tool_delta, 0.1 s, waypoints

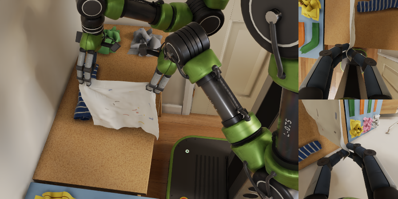R -207 659 533, -23 74 -63, -11 -67 -74, 0, tips 0 -7 145, 12 4 148, -12 1 147. L -8 660 505, -39 92 -7, 14 14 98, 0, tips 0 3 146, 12 -5 147, -12 -5 148. Base. Camera 1697, -2 82 57, 100 3 0

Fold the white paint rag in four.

R500500500t500522487i500480489m500483490 L501499501500500500501t500477486i500517491m500519491 B500500500
